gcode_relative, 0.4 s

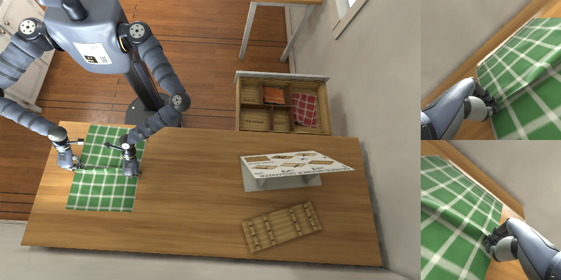R 577 -157 165, 2 0 -100, 100 -8 2, 0, tips 15 43 123, 21 52 126, 4 49 125, -13 50 122, -28 52 109. L 603 135 161, 2 0 -100, -100 9 -2, 0, tips 14 -37 126, 21 -50 126, 4 -51 126, -12 -47 122, -28 -49 109. Base. Camera 746 539 1202, -30 0 -95, -3 100 1

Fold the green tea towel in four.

T1 G91 G1 X7.7 Y0.2 Z17.5 A0.0 B0.0 C0.0 S31.5
T1 M100 (thumb) -0.4 -15.1 2.1
T1 M100 (index) 0.3 12.6 -0.5
T1 M100 (middle) -0.3 16.0 0.2
T1 M100 (ring) 0.5 12.7 -0.4
T1 M100 (little) 0.9 12.3 0.0
